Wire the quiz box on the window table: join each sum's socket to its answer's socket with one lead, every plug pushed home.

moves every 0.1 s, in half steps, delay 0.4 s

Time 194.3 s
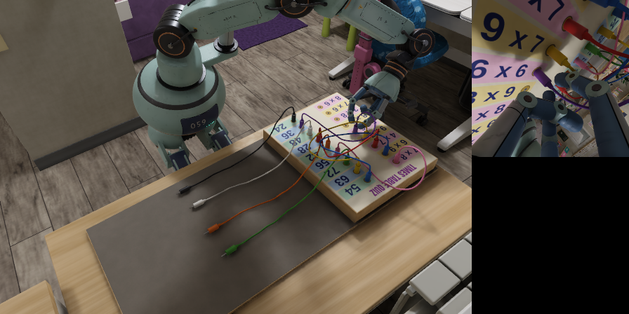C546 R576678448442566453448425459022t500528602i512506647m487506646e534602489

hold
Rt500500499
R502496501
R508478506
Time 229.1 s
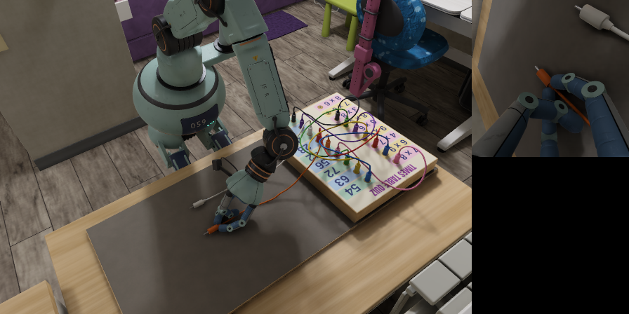C546 R480694379439568459556573538017t500529601i510502646m490503646e490581448

Rt500500499i485496490
Ri487498492m513498492
Ri487501494m512500494
Ri488501494
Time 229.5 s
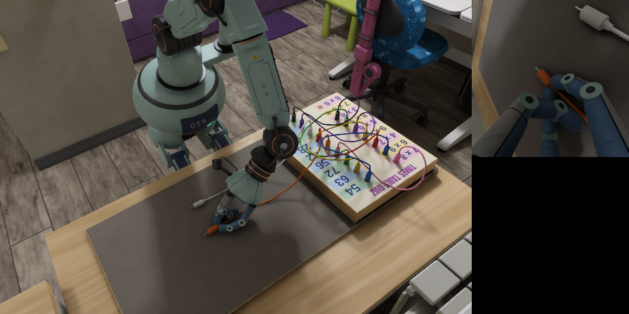C546 R479693379439568459556573538015t500528603i508503646m491503646e490581447

hold
hold
hold
hold
hold
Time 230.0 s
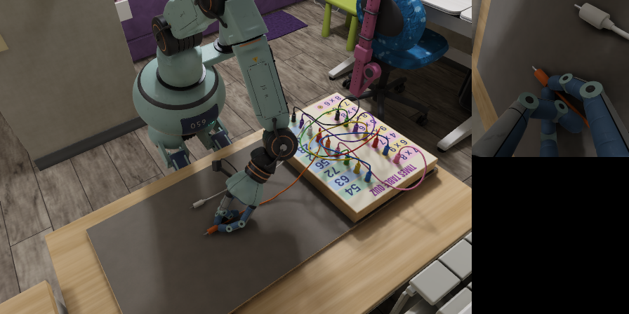C546 R479694379440568459556573538014t500529601i508501644m492501644e490581447

R503478503504500495500
R506452508507500488500
R510424513507506482500
R515406517503512477500
R517396517493524477500
R519394518483536476500
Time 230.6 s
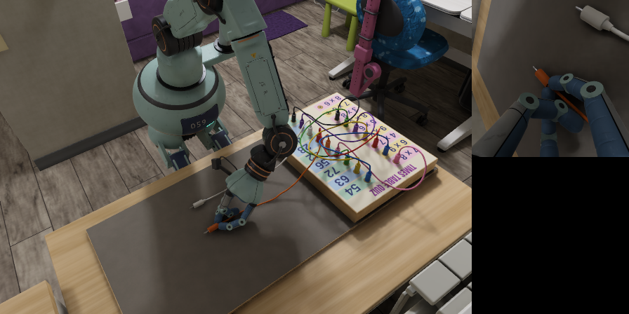C546 R480689379443572460559570540014t500528602i508501644m492502644e488576450

R522404523476542478500
R527410527472546480500
R537422537474546481500
R545434547474546481500
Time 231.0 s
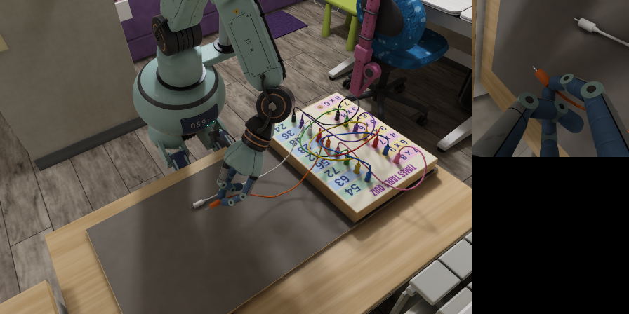C546 R484668384450579465576559525014t500529601i508502644m492502644e481563462

R553452556473544483500
R559466561473546483500
R562482563474546481500
R565492569472546480500
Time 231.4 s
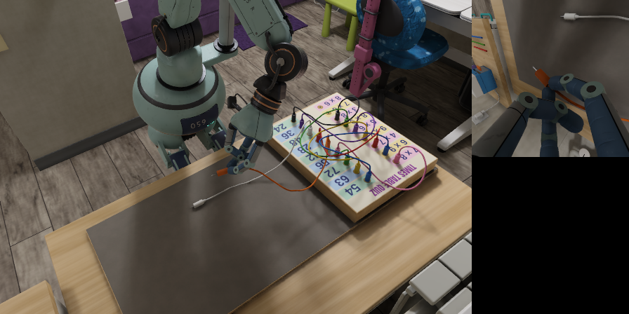C546 R491651392450580466587548486014t500528602i508502644m492502644e478556472

R565498569473544483500
R565500569474544481500
R568502568474544481500
R565502569474544481500
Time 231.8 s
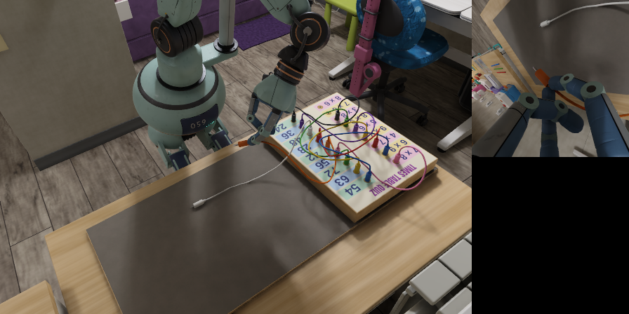C546 R505646406450579466581528448014t500529601i508502644m492502644e480554478

R564502567474544481500
R564502567472544480500
R565502569472544480500
R565500569474544481500
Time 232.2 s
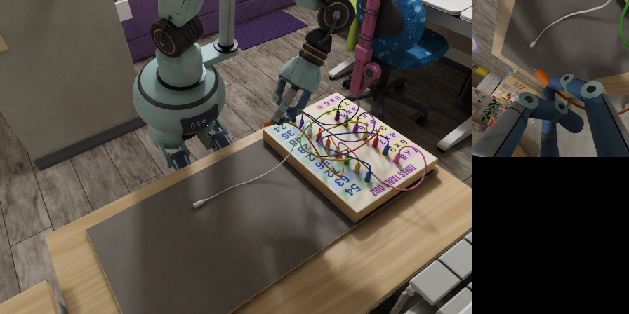C546 R519645421449579466561505421014t500529601i508502644m492502644e485555480

R564500567474544481500
R565502569472546480500
R565502569472546480500
R565500569471544482500
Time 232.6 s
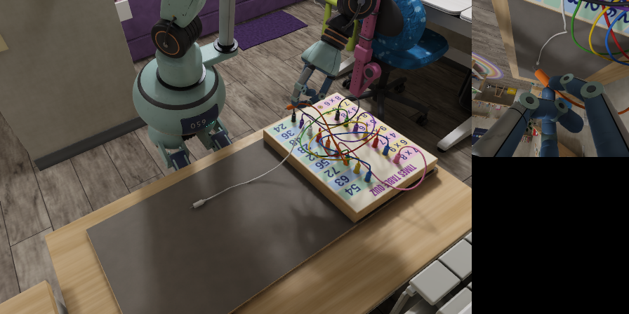C546 R534645436449579465531479407014t500528602i508502644m492502644e492557483

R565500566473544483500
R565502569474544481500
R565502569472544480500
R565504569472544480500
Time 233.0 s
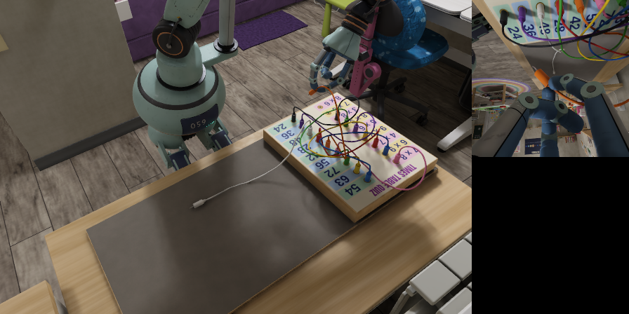C546 R550645453449579465490455411014t500529601i508502644m492502644e502562487

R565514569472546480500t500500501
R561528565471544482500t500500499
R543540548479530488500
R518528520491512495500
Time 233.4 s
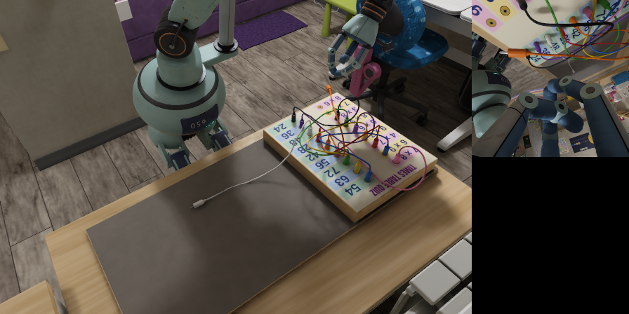C546 R563646466449579466460443428010t500528602i505502643m495502643e513569493

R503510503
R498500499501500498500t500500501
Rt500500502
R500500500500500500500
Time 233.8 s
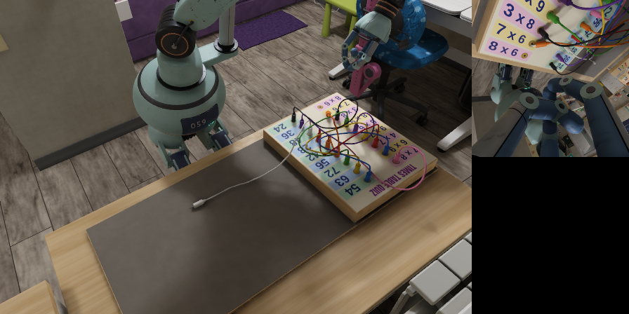C546 R572652476448578465441438449011t500528601i505502643m494502643e522578498

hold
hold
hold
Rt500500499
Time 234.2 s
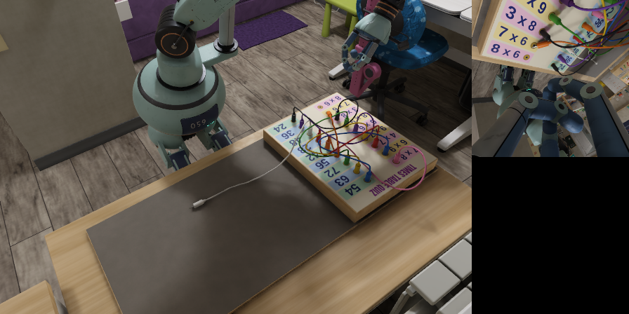C546 R572652476449578465440438449011t500529602i505502643m494502643e521577498

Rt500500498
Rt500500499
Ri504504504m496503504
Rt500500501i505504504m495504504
